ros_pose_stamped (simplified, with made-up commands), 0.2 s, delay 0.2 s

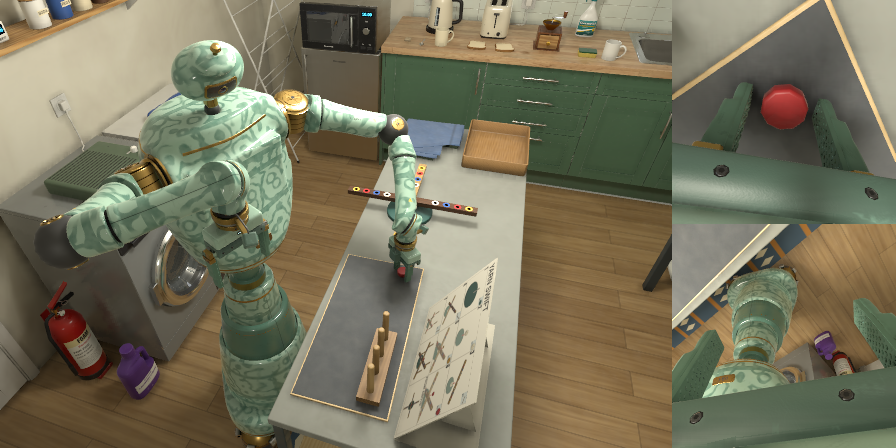R 371 -225 442, 0 0 -100, 0 -100 0, 110. L 402 310 27, -1 1 -100, 95 -32 -1, 52. Base. Camera 994 -567 1127, -54 54 -65, 72 69 -3
right_pose: {position: {x: 0.3707, y: -0.2254, z: 0.4424}, orientation: {x: -1.000, y: 0.000, z: 0.001, w: 0.001}}
right_gripper: {position: 0.1100}
left_pose: {position: {x: 0.4020, y: 0.3100, z: 0.0268}, orientation: {x: -0.813, y: -0.582, z: 0.002, w: 0.008}}
left_gripper: {position: 0.0518}
base: {forward: 0.0000, left: 0.0000, turn_left: 0.000}

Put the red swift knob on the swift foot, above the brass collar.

right_pose: {position: {x: 0.3708, y: -0.2254, z: 0.4425}, orientation: {x: -1.000, y: 0.000, z: 0.001, w: 0.001}}
left_pose: {position: {x: 0.4021, y: 0.3099, z: 0.0262}, orientation: {x: -0.813, y: -0.582, z: 0.002, w: 0.010}}
left_gripper: {position: 0.0014}
base: {forward: 0.0002, left: -0.0001, turn_left: 0.000}
